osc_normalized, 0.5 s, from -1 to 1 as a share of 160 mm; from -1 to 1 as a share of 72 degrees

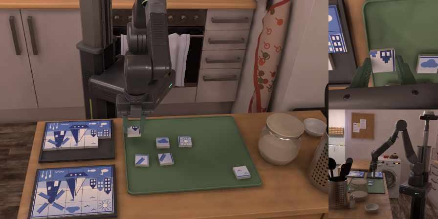R 230 -388 54, -3 -2 -100, 83 55 -3, 41. Base. Camera 659 -1194 825, -30 74 -60, 91 41 6

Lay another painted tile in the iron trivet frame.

[-0.399, -0.348, -0.069, -0.003, 0.010, -0.015, 0.33, 0.000, 0.000, 0.000]
